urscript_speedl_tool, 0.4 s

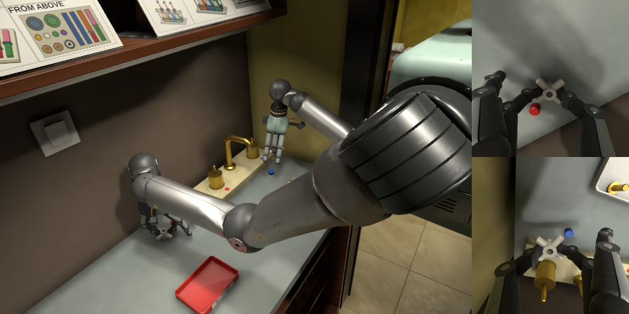R 102 573 995, -7 100 7, -34 5 -94, 17, tips 0 -19 145, 23 84 143, 0 16 146, -23 84 143. L -282 640 665, 1 100 0, -99 1 -14, 17, tips 0 17 144, 23 -78 145, 0 -18 146, -23 -89 140. Base. Camera 664, -5 51 86, 100 9 0

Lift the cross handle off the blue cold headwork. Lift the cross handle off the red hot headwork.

speedl(in_tool([0.091, 0.034, 0.114, -0.07, 0.21, 0.28]), a=5) # right
rq_move(251) # right
set_thumb([0.000, 0.003, 0.000]) # right
set_index([0.000, 0.000, 0.000]) # right
set_middle([0.000, -0.005, -0.003]) # right
set_ring([0.000, 0.000, 0.000]) # right
speedl(in_tool([0.000, 0.000, 0.000, 0.00, 0.00, 0.00]), a=5) # left
rq_move(251) # left
set_thumb([0.000, -0.003, -0.003]) # left
set_index([0.000, 0.000, 0.000]) # left
set_middle([0.000, 0.008, -0.003]) # left
set_ring([0.000, 0.000, 0.000]) # left
set_base([0.000, 0.000, 0.000])
